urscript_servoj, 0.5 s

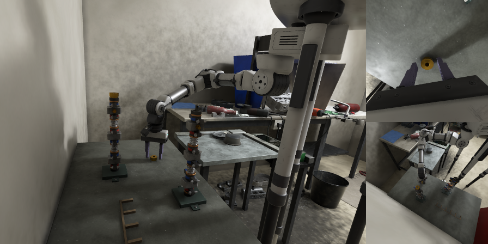R joints 23 89 -111 110 -98 70 -30, 627 223 783, -1 0 -100, 88 48 -1, 50. Torso joints 669. Base. Camera 34 835 1167, 57 -78 -25, -79 -60 8
servoj([0.4091, 1.5600, -1.9429, 1.9228, -1.7078, 1.2260, -0.5305])
rq_move(139)
set_torso([0.669])
set_base([0.000, 0.000, 0.0000])

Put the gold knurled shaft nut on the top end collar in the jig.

servoj([0.4041, 1.5549, -1.9539, 1.9218, -1.7265, 1.2194, -0.5206])
rq_move(232)
set_base([0.000, 0.000, 0.0002])
